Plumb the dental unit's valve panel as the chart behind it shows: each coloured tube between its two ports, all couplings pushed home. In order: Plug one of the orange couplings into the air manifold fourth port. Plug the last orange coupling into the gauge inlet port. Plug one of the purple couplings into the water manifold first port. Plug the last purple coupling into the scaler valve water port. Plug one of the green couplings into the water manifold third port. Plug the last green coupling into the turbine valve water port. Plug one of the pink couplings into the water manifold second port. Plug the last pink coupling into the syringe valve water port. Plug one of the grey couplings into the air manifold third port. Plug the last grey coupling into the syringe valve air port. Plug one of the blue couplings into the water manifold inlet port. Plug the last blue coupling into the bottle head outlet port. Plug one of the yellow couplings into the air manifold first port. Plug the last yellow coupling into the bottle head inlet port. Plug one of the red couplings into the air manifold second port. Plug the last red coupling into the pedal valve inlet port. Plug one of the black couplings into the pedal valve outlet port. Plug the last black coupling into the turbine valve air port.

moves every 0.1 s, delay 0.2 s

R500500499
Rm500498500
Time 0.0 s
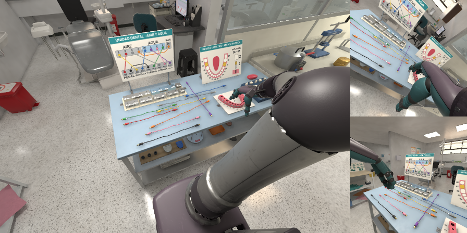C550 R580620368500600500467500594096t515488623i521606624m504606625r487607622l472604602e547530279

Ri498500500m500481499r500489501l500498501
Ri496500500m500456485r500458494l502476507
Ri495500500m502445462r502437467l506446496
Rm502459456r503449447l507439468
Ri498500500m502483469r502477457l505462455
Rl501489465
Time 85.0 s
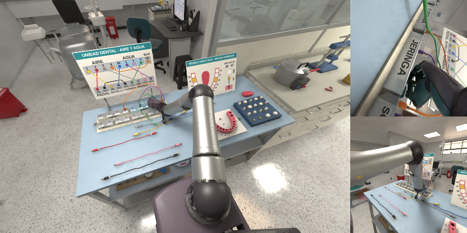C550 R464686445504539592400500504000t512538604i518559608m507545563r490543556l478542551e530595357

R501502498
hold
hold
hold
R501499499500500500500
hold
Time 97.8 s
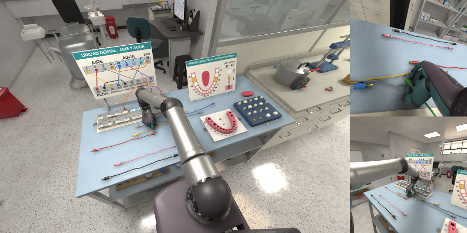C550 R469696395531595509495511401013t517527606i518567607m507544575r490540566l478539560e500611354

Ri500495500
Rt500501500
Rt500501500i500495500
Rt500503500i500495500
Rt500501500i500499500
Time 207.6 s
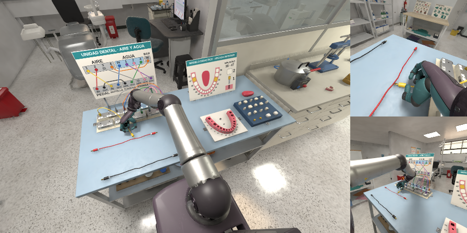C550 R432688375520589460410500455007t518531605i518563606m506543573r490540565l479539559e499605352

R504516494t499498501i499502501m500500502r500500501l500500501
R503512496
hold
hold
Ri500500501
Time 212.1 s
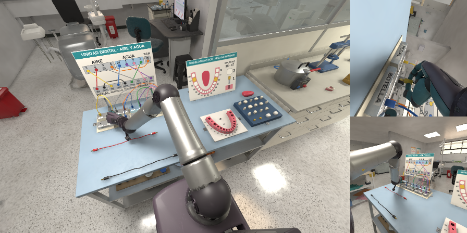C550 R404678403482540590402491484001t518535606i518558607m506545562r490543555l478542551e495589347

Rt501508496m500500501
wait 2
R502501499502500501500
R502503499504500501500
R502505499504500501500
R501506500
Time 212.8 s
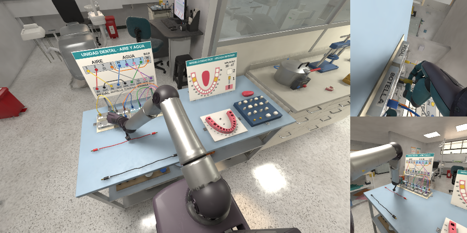C550 R404679403482539590402491484002t518535606i518558608m506545563r490544555l478542550e495590348

R501505500
R502505500501500500500
R502503499
hold
hold
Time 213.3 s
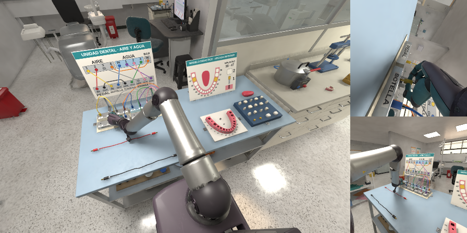C550 R404681404482536591402491484002t518535606i518558608m506545563r490544555l478542550e494593348

Rt501510495i502490495r500500501
Rt501512494i503489494
Rt501516491i503485491
R503504500t503523485i504478484l500499501
R505508500t504526482i502475481
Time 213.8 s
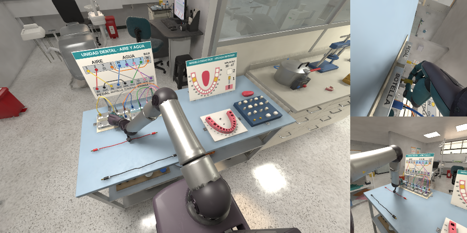C550 R404681404482536592402491484001t518536606i520558608m506545563r490543556l478542551e494593348

R505511500i504475481
R506512501l501500500
R505513501i505475481
R506513501t507524483
R506513501
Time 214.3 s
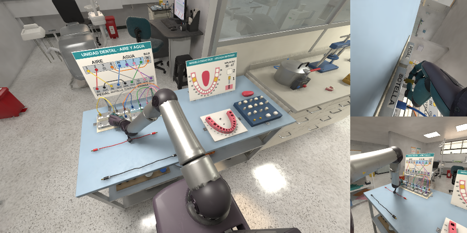C550 R404684404481536592402491484000t514538605i519559607m506545563r490543556l478541551e494595349

R506512499
R505510498
R505507497
R503503498
R502499498
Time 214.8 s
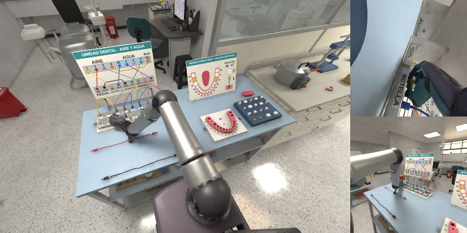C550 R405685404482536592402490484000t514538604i519559607m506545563r490543556l478541551e494596349

R502498499
R502499499e503502502
Re503502502
hold
hold
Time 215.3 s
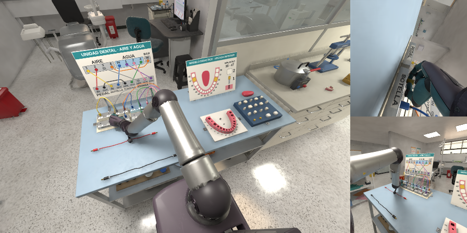C550 R405685404482536591402491484000t515538605i519559607m506545563r490543556l478541551e494596349

hold
R501499499
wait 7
Rt504518488i504481488
Rt501506497i501493497
Rt500499500i500501500
Rt500497500i500503500
Rt501495500i500505500
Rt502493501i499505499m500499505r500500503l501498503
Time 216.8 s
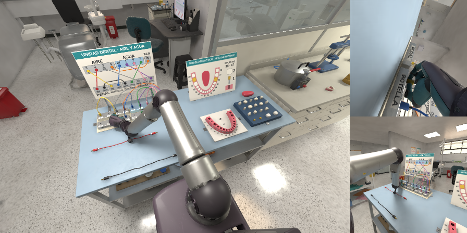C550 R405685404482536591402491484003t514535605i518561608m506545563r490543556l478541551e494596349

Rt502494501m500498507r500498506l500498505
R501498500t502497501m500498508r500496505l500498504
R501497499i500500501m500500506r500498505
R503494493m500500504r500498503l500500502
R505489485m500501503r500500502l501500502
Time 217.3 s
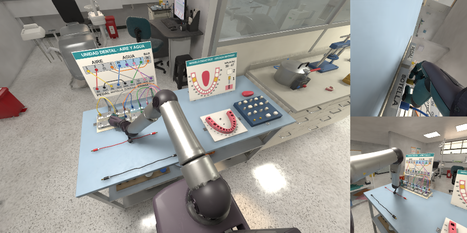C550 R405685404482536591402491484011t517528606i517566607m506543571r490540562l478539556e494596349

R507478476r500500502
R507467470497501501500l501500502
R505455467490506506500e510456488
R503448466481512511500r500500501e513452485
R501447467473518515500l500500501e515452483
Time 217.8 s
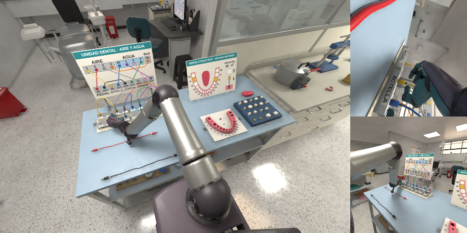C550 R406676395482539591402489486011t517528606i518566608m506544574r490540566l479539559e496585346

R499448467468520517500t500499500i500501499
R496452466466521518500
R492456464465521519500i500501500
R488462460465522519500
R485470456465522518500e502480484
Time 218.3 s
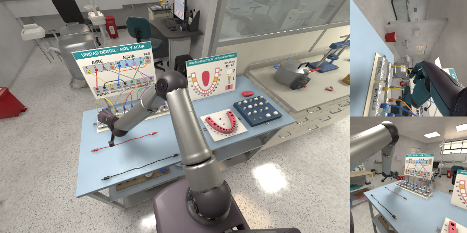C550 R406657381491571570408467522013t517528606i518566607m506544574r490540566l479539559e501567338

R481483453465522518500
R480497453465522518500
R479515456465522519500
R481529461465522519500
R485541470466521519500
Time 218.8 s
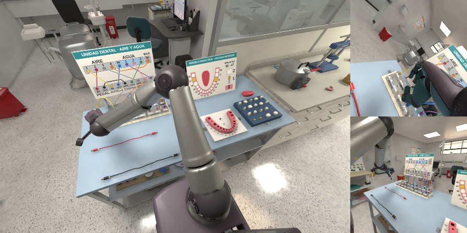C550 R397652361485594531431467565013t517528606i518567608m506544574r490540566l479539559e500563335

R489546478467520518500
R493547485470519516500e498547527
R494545489473517514500
R496543492479513511500
R497541495485509509500
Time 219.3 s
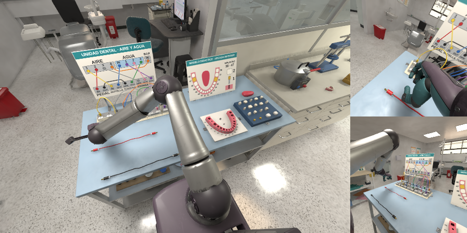C550 R391670350465593495459490591013t517528606i518567608m506544574r490540566l479539559e497580345

R499534497
R500526498496502503500
R500515498
hold
hold
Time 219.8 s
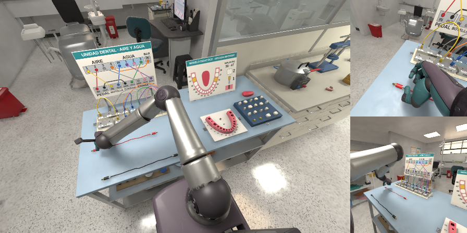C550 R390683348457589485467500595013t517528606i518567608m506544574r490540566l479539559e496592349

hold
R501500499t500501500i500499500
R497506498i500498499
R492513497t500505499i500495498m500500498r500500498l500500498
R488520495501501499500t500502499i500498499m500499500r500500499l501500500
R487522495t501505498i501495498m500500498r500501498l500500499e483522497
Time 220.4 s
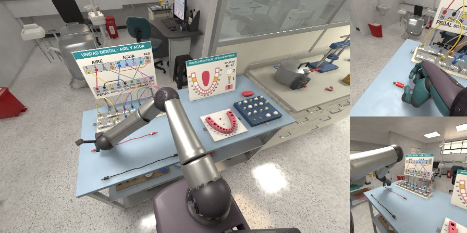C550 R389685348457589485467500594011t517528606i518565607m506544574r490540566l479539559e496593349

R489522495t500499500i500499500m500500501r500500501l500500501
R493520496t500503499i500496499m500500499r500500499l500501499
R496516497t500499501i500500501m500500501r500500501l500500501
R498512499t501504499i501496499m500500498r500500498l500500499
Rt500498502i500502502m500500501r500500501l500500501
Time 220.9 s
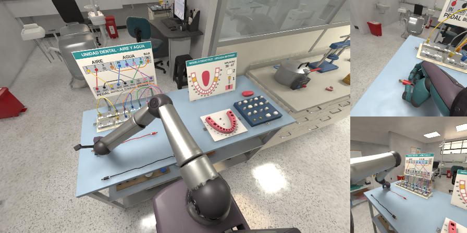C550 R384694346458589486468500595004t518533605i518561606m507543573r490540565l479539558e490600348

hold
R501501499i499504502
Rt500502499i500497499
Rt500507497i501493497m500500497r500500497l501500498
Rt501510496i502489495
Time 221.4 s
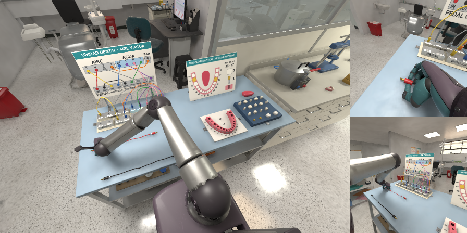C550 R383696346457589486468499595005t518533606i518562607m507543573r490540566l478539559e488603347

Rm500500497r500500497l501500497
Rt500509497i501492497m500500497r500500497l501500497
Rm500500497
Rm500500497r500500497l500500498
R502501500m500500497r500500497l500500498
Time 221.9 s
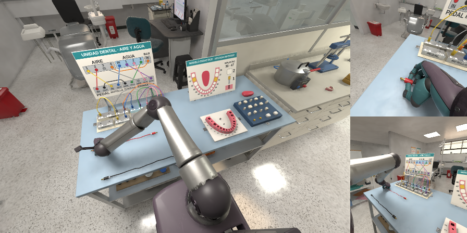C550 R383696346457589486468500595000t518536605i518559607m507543568r491540561l479539555e488603347

hold
Rt501508496m500500497r500501498l500501498
R502499500t501510495i502489495m500501498
R502492499t502515492i503486492m500501498r499501499
R502482498i503485492r499501499l500501499
R501466493502499499500m500501499
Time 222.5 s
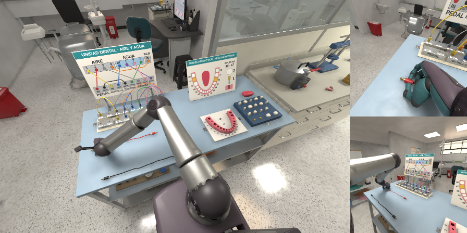C550 R384696346457589486468499595000t518536605i518558607m507544564r491541558l479540552e488602347

R499453486505497497500t501510496i502489495m500501499r500501498l500501499e501465492
R497445470512491493500t500507498i501493497m500501499l500501499e491456482
R495443454520486489500t501507497r500501499e481452471
R493450437527481485500t501508496i502491495r500502500e468453459
R492461430531479482500t502510495i502490494e460462452
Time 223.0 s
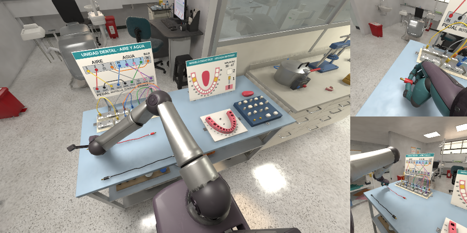C550 R383681341462592491463494593001t517536606i518559608m507546562r490542556l478542551e487588342

R495474448532478481500t502512494i503488493
R499484480533478481500t502514493i503487492
R503491524533479482500t501509495i500490494
R506495557533478482500t501507497i498492496
R508499577532478482500i501493496
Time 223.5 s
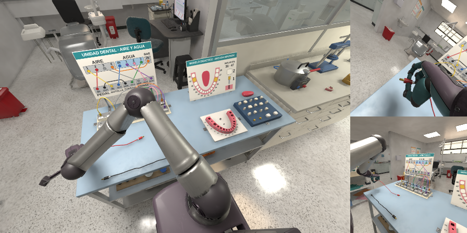C550 R382668323484596525433471569001t518536605i519558607m507546562r490544556l478542551e475576328

R509501585532478481500t502510495i502491495e511499510
R509505586532478481500t502512494i502489494e509505512
R508507586533478481500t502513493i503488493e507511514
R507509586533477482500t502515492i503486491
R506511586533477482500t502516491i502484490
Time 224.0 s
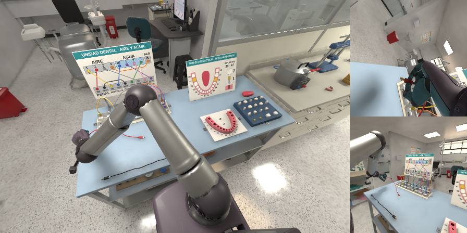C550 R384668356494578562409470529001t518536605i518558607m507546562r490544556l478542551e479575330

R506512584531478483500t503517490i499484489
R505515582528481484500i502484490e506534522
R504515575521486489500
R502514569513491493500
R501513558
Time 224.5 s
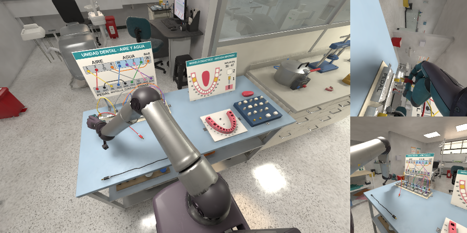C550 R386672392487546588401490490001t518536605i518558607m507546562r490544556l478542551e481585337

R499512548
R498512535
R498510526
R499506515
Rt501512494i502487493
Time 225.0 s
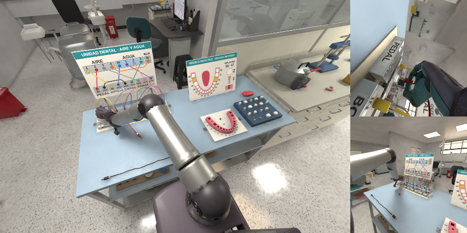C550 R385677414484540590401496484001t519536605i518558607m507546562r490544556l478542551e482598342

Rt501508497i502491496m500500499r499500499
Rt501506498i499492496
Rt502507497m500499500
hold
hold
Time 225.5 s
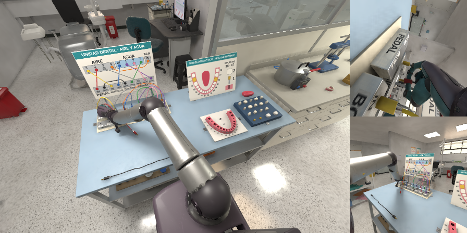C550 R385678417484540590401495484001t518535606i520558608m507546562r489543555l478542551e482600343

hold
hold
R501499499502500498500
R501500499503500496500
R501501499504499495500
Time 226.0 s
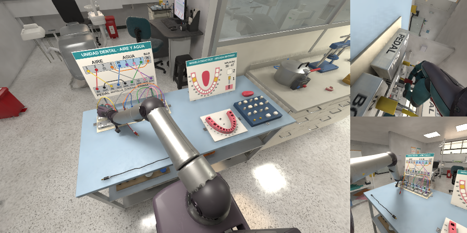C550 R385678416484540590401495484001t518535606i518558608m507545562r489543555l478542551e482600343

R501502499504500494500
R501504499
R501506498502500498500
R502507499
R502506499
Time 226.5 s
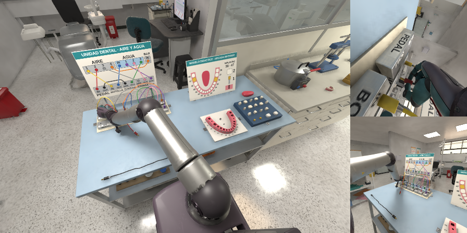C550 R385679416486537592401503484001t519535606i518558608m507545562r489543555l478542551e478600340

hold
hold
hold
hold
R502504500t502510495i502491495m500500501r500500501e502506502
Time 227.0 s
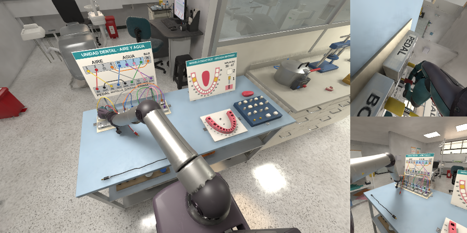C550 R385681416486536592401503484001t518535606i518558608m507545562r489543555l478542551e478602341

R504508500t502516491i503486491l500499501e502510504
R505511501t503521487i504481487e504511504
R506514501t504523485i505479485
R506515501500500499500t504524483i505477482l501500500
R505515500t504525483i506476482r500500499
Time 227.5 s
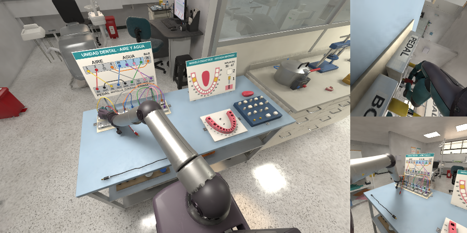C550 R385683417486536592401502484000t518537605i518558607m507545563r489543556l478541551e479604342

R505514499
R505514498
R505511497
hold
R503505497
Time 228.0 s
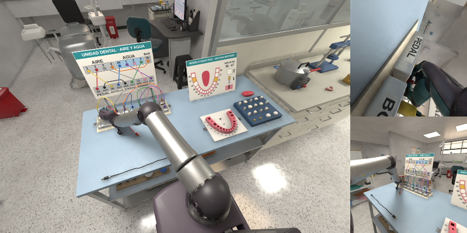C550 R385685417486536592401502484000t517538604i518559607m507545563r490543556l478541551e479606342

R502501498
R501500498
hold
R502501498
hold
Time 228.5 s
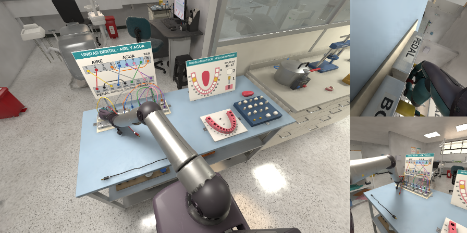C550 R385685417486536592401503484000t518538605i518559607m507545563r490543556l478541551e479605342

hold
R501499499500500500500
hold
hold
R501499499
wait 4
Rt502518488i504481488
Rt500506497i501493497
Rt500499500i500501500
Rt500497501i499503500
Rt500495501i499505499r500500501
Rt500494502i499505500m500499505r500500503l500499504
Rt500494501m500500506r500497506l500499503
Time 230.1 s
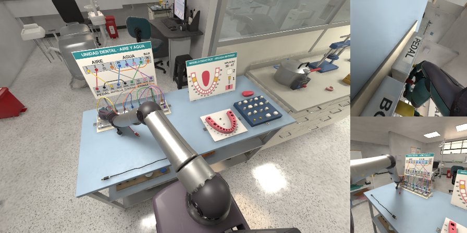C550 R385685417486536592401503484004t517535606i518562608m507545563r490543556l478541551e479604341

Rt500497500i500501500m500500506r500499504l501497504
R502497498m500500506r500497504l501499504
R503496492m500499505r500498503l501499504
R505492482r500499503l500501503
R506486469l500500502
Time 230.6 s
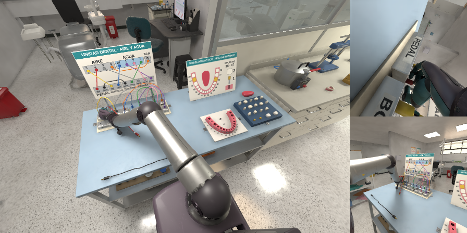C550 R386684416486536592401503484011t517529606i518565607m507544572r490540563l479539557e479604341

R510479459499499499500r500501502
R516473451492495495500
R525470449484491490500e527435493
R536472455475487485500m500500501e544436499
R545476464469483481500t500499500i500501500
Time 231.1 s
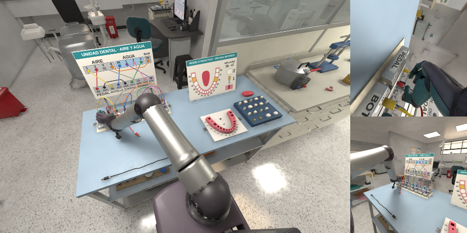C550 R389678402484540590402505481011t517529606i518565607m507543574r490540566l478539559e480591339

R552480472465481478500
R556482477463480477500
R558484479463480477500e544491512
R558487480463480477500e530502512
R558491481463480478500e516513513
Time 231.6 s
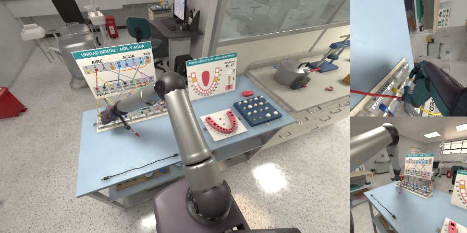C550 R409670386483582555415516450012t517528606i518566607m507543574r490540566l478539559e504570342

R557497482464481478500
R552505484466482480500
R546512486470484482500
R537521489475487485500
R528527492482491488500
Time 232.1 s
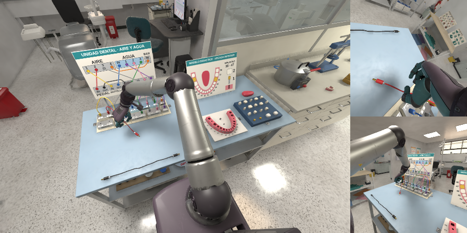C550 R429670378499599512434509425012t517528606i518566607m507543574r490540566l478539559e508575346

R518529495489495493500
R511525496494497496500
R506516498
hold
hold
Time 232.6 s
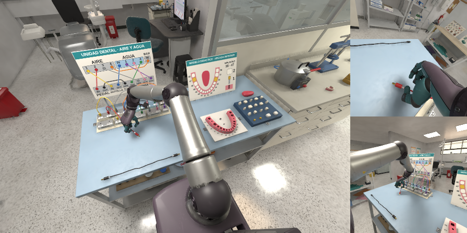C550 R439681374512599492443500418012t517528606i518566607m507543574r490540566l478539559e504590351

hold
R501500499t500501500i500499500
R503507498t500502500
R504515497t500505498i500495498m500500498r500500498l501500499
R506522496t500502499i500498499m499500500r501500500l501500500
R506525496500501499500t501505498i501495498m500500498r500500498l500500498
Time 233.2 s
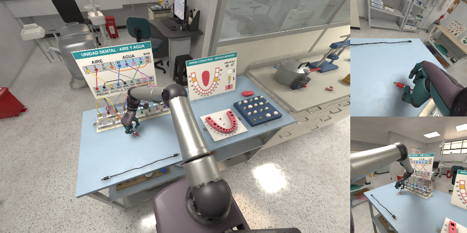C550 R439684374512599492443500418009t517530606i518564607m507543574r490540565l478539559e504592351

R504525497t500499501i500500501m500500501r500500501l500500501
R502521498t500503499i500496499m500500498r500500499l500500499
R500516499500500500500t500499501i500500501m500500501r500500501l500500501
R500512500t500499501i500501501r500500501
hold
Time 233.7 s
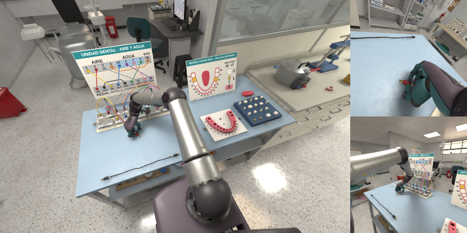C550 R440693373513599491443501418003t518533605i518560606m506543572r490540565l479539559e503597353

hold
hold
Rt500505500i500496500
hold
Ri500495500
